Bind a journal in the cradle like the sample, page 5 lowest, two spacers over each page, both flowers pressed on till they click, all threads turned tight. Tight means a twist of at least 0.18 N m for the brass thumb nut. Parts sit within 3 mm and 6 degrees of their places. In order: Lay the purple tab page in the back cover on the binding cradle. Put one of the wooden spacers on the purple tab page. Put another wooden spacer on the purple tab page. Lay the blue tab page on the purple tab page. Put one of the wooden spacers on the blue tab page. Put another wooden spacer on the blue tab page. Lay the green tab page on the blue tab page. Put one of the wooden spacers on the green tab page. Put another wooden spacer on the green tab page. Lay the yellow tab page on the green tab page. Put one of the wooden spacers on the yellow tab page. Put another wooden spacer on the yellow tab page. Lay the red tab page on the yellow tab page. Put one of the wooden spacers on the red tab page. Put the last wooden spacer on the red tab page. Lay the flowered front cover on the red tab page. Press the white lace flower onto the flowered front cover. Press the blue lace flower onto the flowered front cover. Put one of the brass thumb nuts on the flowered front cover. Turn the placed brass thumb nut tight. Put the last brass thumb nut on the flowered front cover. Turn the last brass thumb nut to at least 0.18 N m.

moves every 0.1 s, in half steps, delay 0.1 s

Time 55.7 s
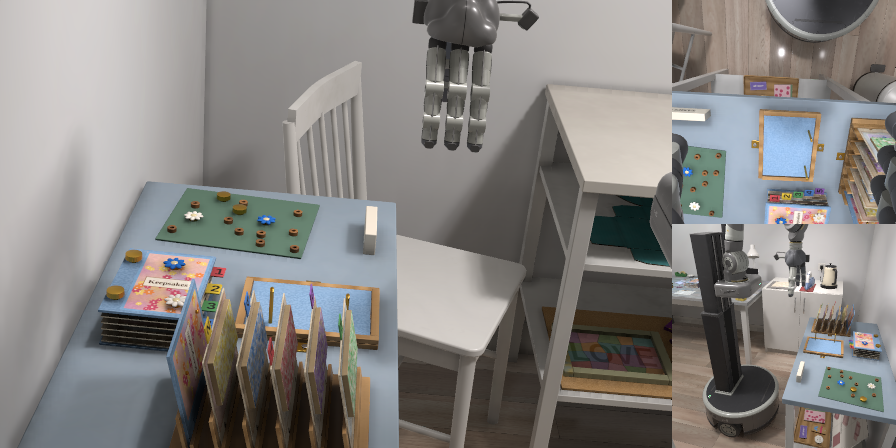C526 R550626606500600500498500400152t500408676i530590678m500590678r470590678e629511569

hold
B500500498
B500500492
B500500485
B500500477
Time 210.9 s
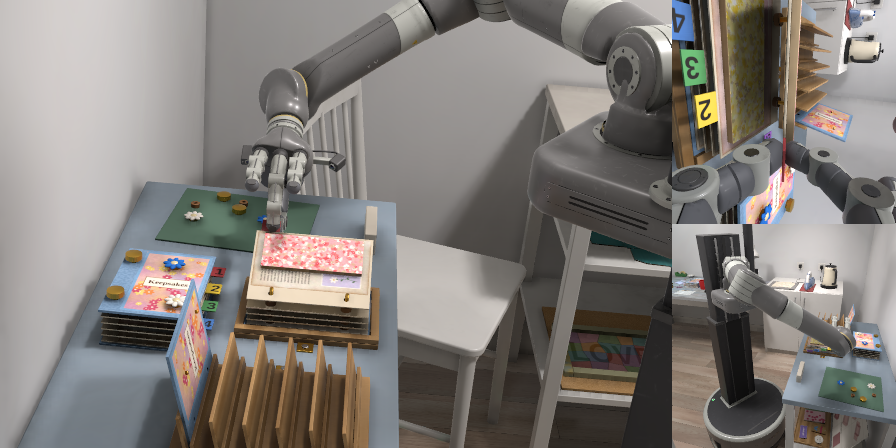C526 R490682620499543410497410457000t500490675i530595676m500508677r470595677e574601697

R500504500523500499500t500507497m500488495
R499510504518500500500t500499500m500501500
R499514506516500500500t500498499m500502500
R500516508516500500500t500501499m500499500
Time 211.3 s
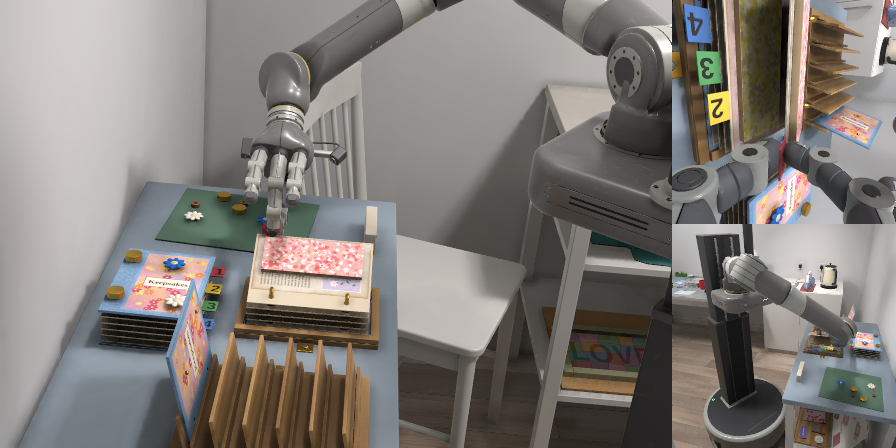C526 R490683620499557418497418443000t500487676i530595676m500509678r470595677e573591694

R501518506516498500500t500501499m500501500
R501516506516498500500t500498499i500502499m500504500r500502499
R501518506516500500500t500492500i500515492m500510500r500515491
R501518504516500500500t500495500i500517491m500507500r500517491
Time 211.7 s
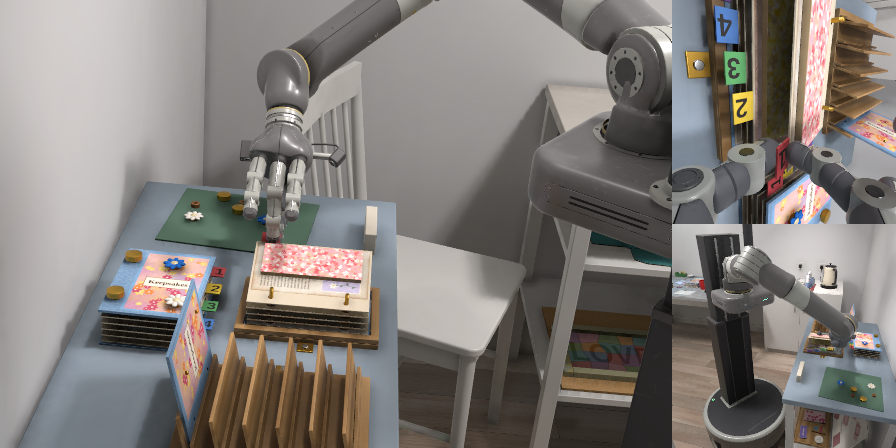C526 R490688622500568427497427432005t500484676i530596676m500513678r470596676e570584691

R502514502516500500500t500490500i500516490m500511500r500519488
R499506504516500500500t500494500i500515489m500505500r500515490
R499498506510500500500i500513490r500512491
R500492508i500509493r500509493
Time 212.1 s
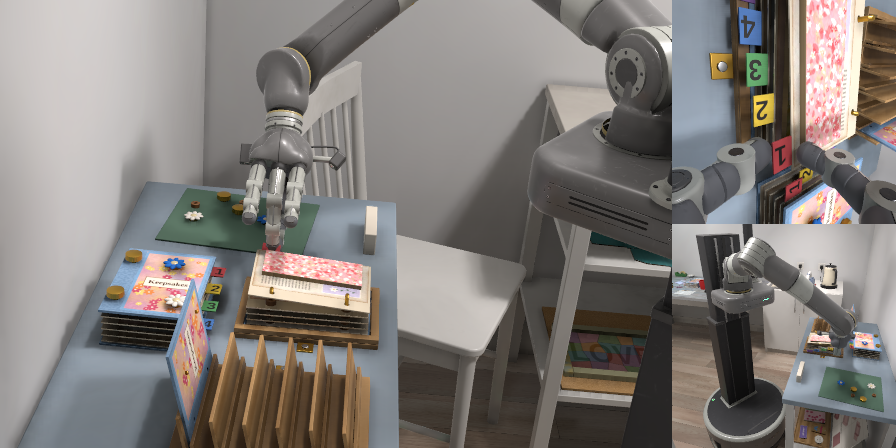C526 R490691623500576435497435424023t500476676i530616663m500522678r470618663e567579687

R503484507i500505496
R502476502t500501500i500503498r500502498
R500482498
Rr500501499
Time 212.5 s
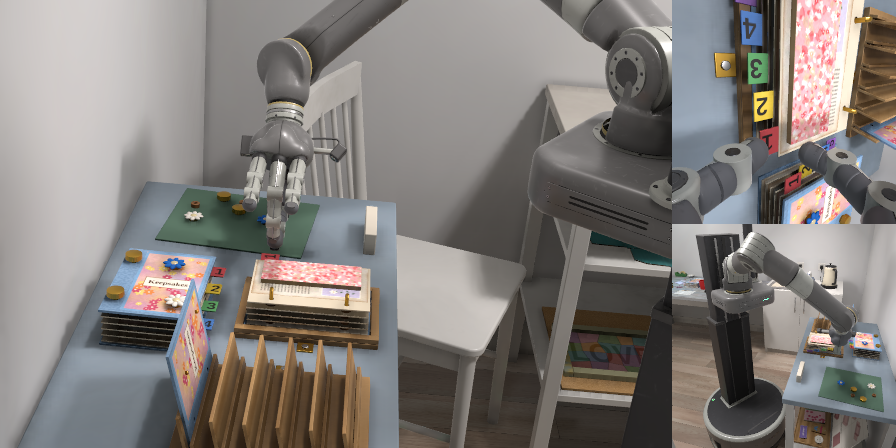C526 R491687624500576436497436424024t500475676i530625657m500522678r470624658e569576687

hold
hold
Rt500496502m500503502
Rt500480506m500520505
Rt500461507m500543506
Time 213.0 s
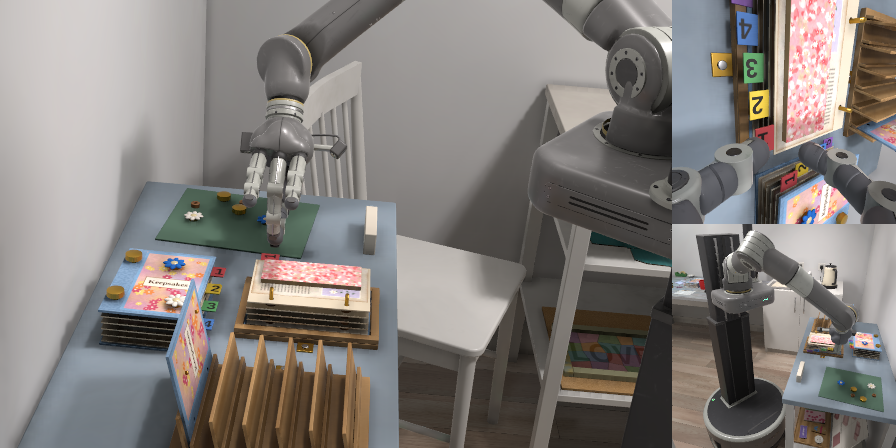C526 R491687624500576435497436424024t500475676i530625657m500523678r470625657e569576687

Rt500443501m500553501
Rt500450496m500550495
Rt500466493
Rt500481494
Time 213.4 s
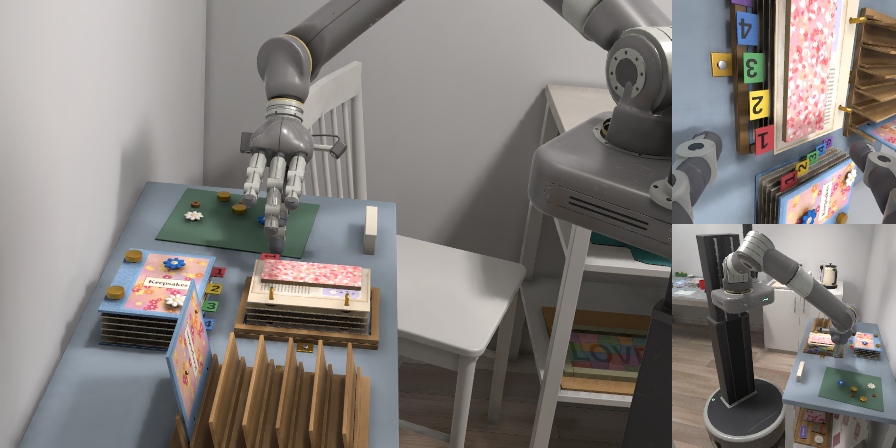C526 R491687624500576435497435424137t500421681i530625657m500581681r470625657e569576687

Rt500489496
hold
R494500509504498501500t500506499m500492500
R485504523508494502500t500512500m500489500
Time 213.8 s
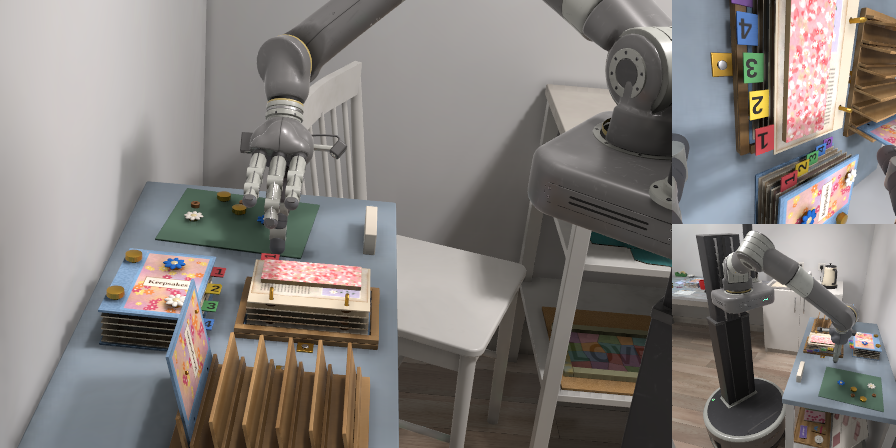C526 R490687624500577436497436423152t500407676i530625657m500590678r470625657e568576687

R478508536510490502500m500489500
R472510545512488503500t500510499m500490499
R471510547513486505500t500508499m500490499
R471508547515486505500t500507499m500490499
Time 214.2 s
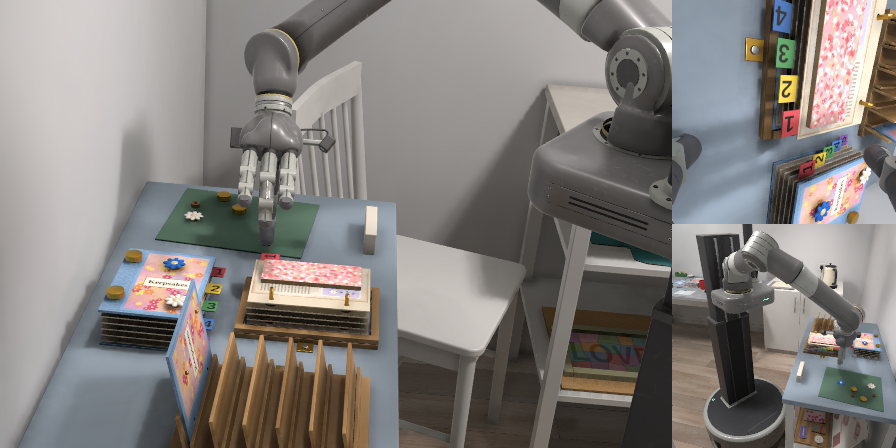C526 R486688631503581441503441419133t500420676i530625657m500577679r470625657e565577685

R469508546515486505500t500506500m500489500
R469510546516488503500t500506500m500488500
R469510546514488503500t500507500m500487500
R471510547513486505500t500508500m500488500
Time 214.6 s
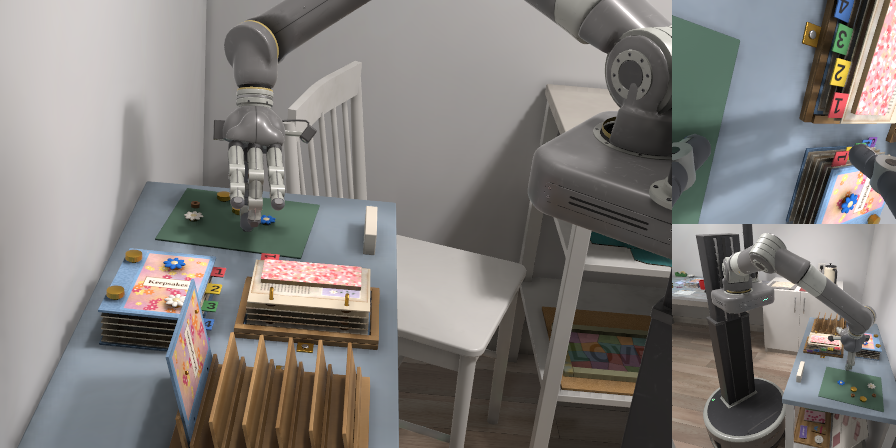C526 R478691643506587452515452414109t500429676i530625657m500561678r470625657e558579680

R471510547515486505500t500509500m500488500
R470510545515488505500t500509500m500488495
R469510546515488505500t500509500m500488491
R471510547516486503500t500510500m500487484
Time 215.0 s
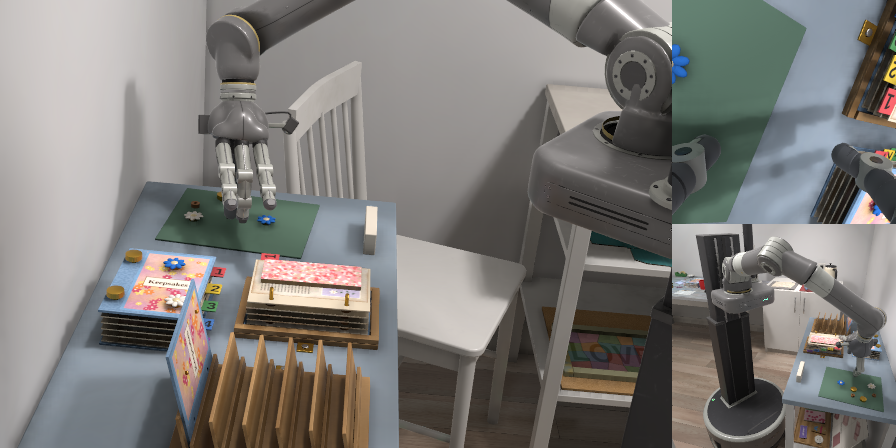C526 R472693654507592462526461412085t500438676i530625657m500546676r470625657e553582676

R471510547514486503500t500510500m500488487
R471510547513486505500t500510500m500489491
R471510547515488505500t500511494m500490497
R471510547515488505500t500512489m500494499
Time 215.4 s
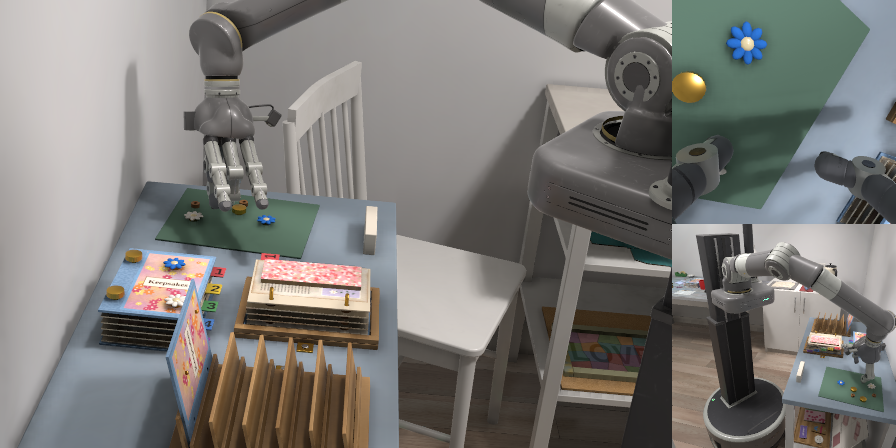C526 R465695665507596472537472411059t500448676i530625657m500531661r470625657e548587672

R472512545515486505500t500512485m500494500
R469512546515486505500t500513486m500496500
R469510546513488505500t500510491
R471510547515488505500t500508496
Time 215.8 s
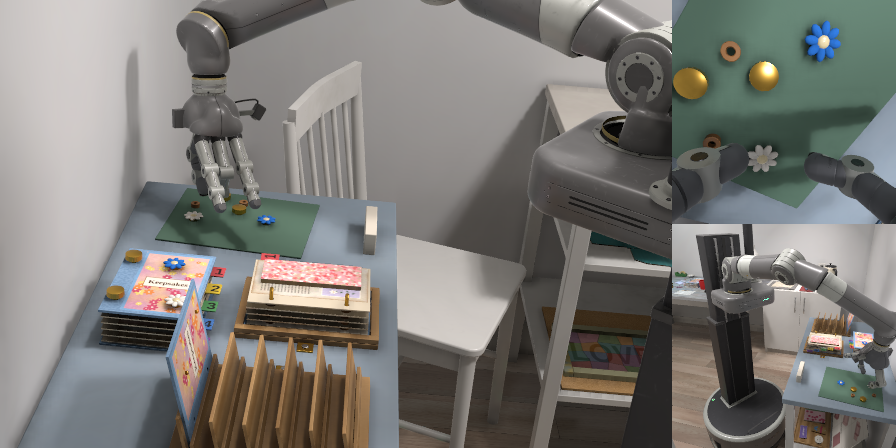C526 R459698674506598482546481413039t500463662i530625657m500525660r470625657e544591668

R474510543515488505500t500505499
R475508538511488505500t500505501
R484506527508492502500
R494502511t500505499i500499501m500495498r500498502
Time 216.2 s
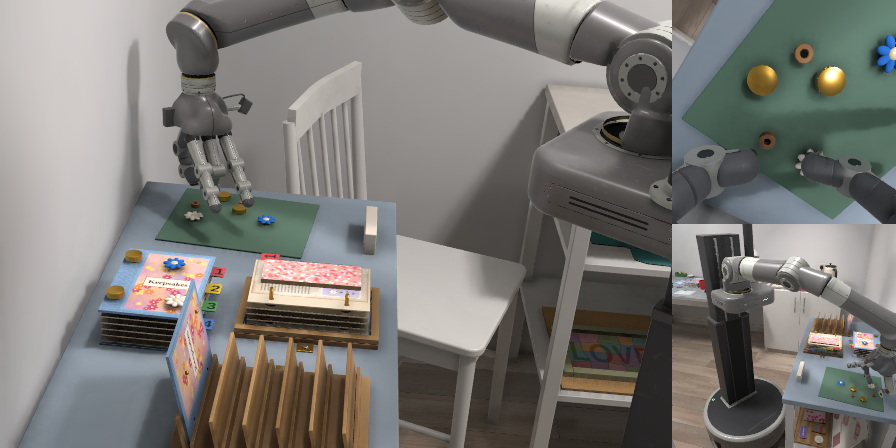C526 R453700685504600492555491417028t500471658i530625657m500523660r470625657e539600663

Rt500503500i500499500m500499500r500500499
R500498500502500502500t500503499i500499501m500495498r500499501
Rt500501500i500501499m500502500r500501499
R500500500i500504496r500504497
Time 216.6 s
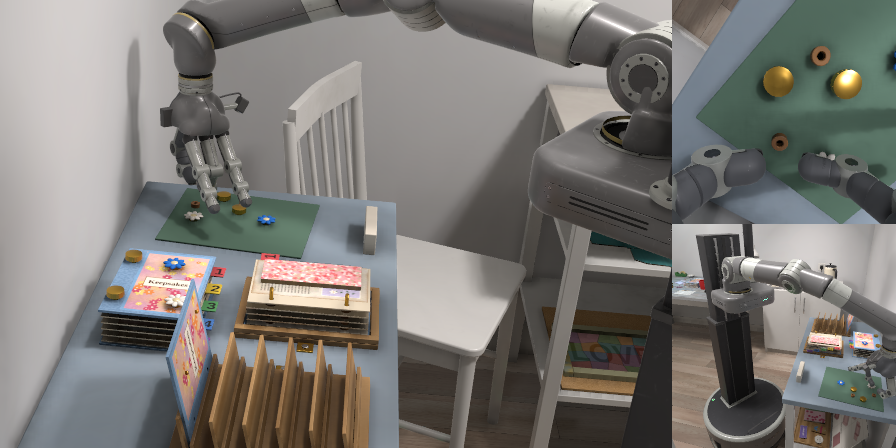C526 R452700686504600494556493417022t500475658i530622660m500520659r470622660e540599664

Ri500503497m500503501r500503497
Rr500501499
R500504500i500503497
R498518498
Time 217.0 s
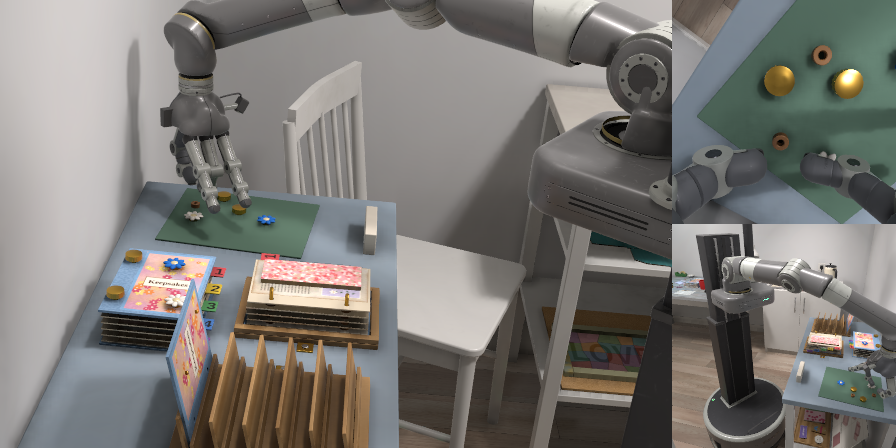C526 R452700686504600494556493417024t500475658i530622659m500522660r470625657e540600664

R497534495
R497540497
R498536498
R498520500
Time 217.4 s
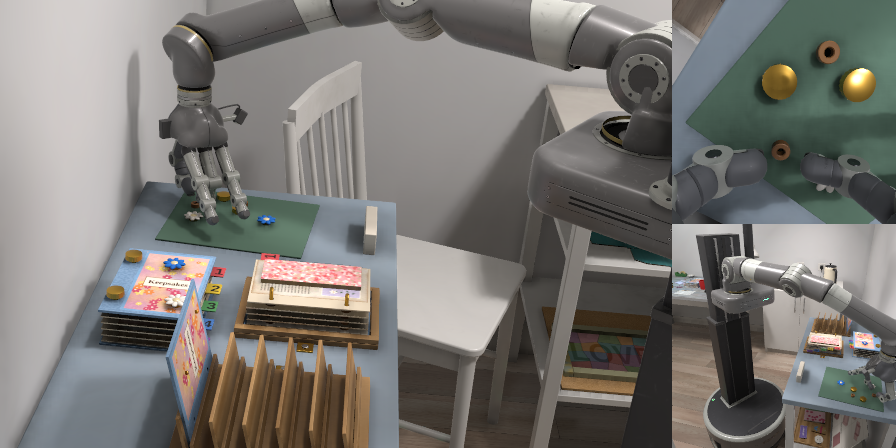C526 R452707685504600494555493417024t500475658i530622659m500522660r470625657e539605662

R500506500
hold
Rt500504500i500502498m500496500
Rm500495500
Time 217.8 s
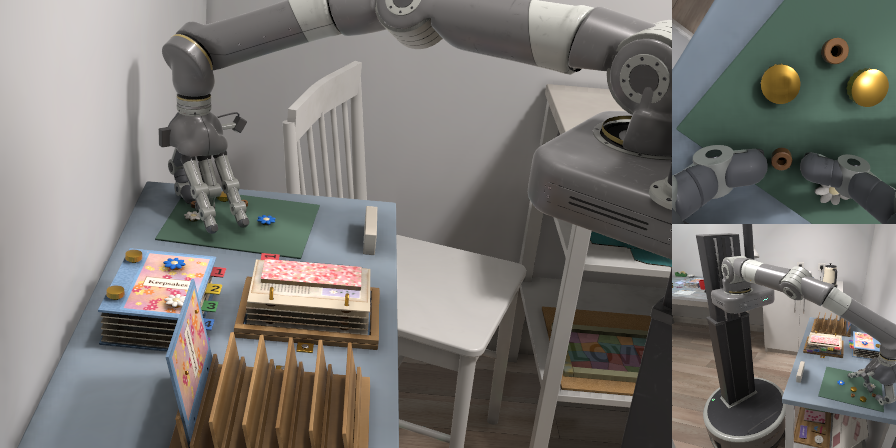C526 R452709685504600494556493417024t500475657i530622659m500522660r470625657e538607662

Rt500504500
Rt500504500i500503497m500495500
Rm500495500
R500500500t500503500m500495500
